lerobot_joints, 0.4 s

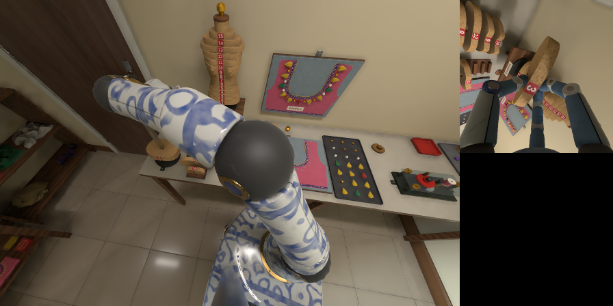R joints -76 27 0 77 -55 63 84, 383 523 384, 79 13 -60, 59 14 80, 11, tips 0 -23 147, 7 6 142, -6 6 143. Torso joints 493. Base. Camera 5 174 743, 50 18 -84, 33 -94 0
{"j1.pos": -75.9, "j2.pos": 26.8, "j3.pos": -0.4, "j4.pos": 76.9, "j5.pos": -54.8, "j6.pos": 63.1, "j7.pos": 84.2, "grip.pos": 8, "thumb_x.pos": 0.0, "thumb_y.pos": -23.3, "thumb_z.pos": 146.7, "index_x.pos": 7.0, "index_y.pos": 6.3, "index_z.pos": 142.5, "middle_x.pos": -5.6, "middle_y.pos": 6.4, "middle_z.pos": 142.7, "t1.pos": 493.0, "forward.pos": 0.0, "left.pos": 0.0, "turn_left.pos": 0.0}

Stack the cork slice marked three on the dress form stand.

{"j1.pos": -88.3, "j2.pos": 34.5, "j3.pos": -4.8, "j4.pos": 69.1, "j5.pos": -70.9, "j6.pos": 70.7, "j7.pos": 96.5, "grip.pos": 5, "thumb_x.pos": 0.0, "thumb_y.pos": 7.4, "thumb_z.pos": 128.7, "index_x.pos": 3.7, "index_y.pos": -13.0, "index_z.pos": 134.5, "middle_x.pos": -0.6, "middle_y.pos": -15.0, "middle_z.pos": 132.8, "t1.pos": 493.0, "forward.pos": 0.0, "left.pos": -0.1, "turn_left.pos": 0.0}
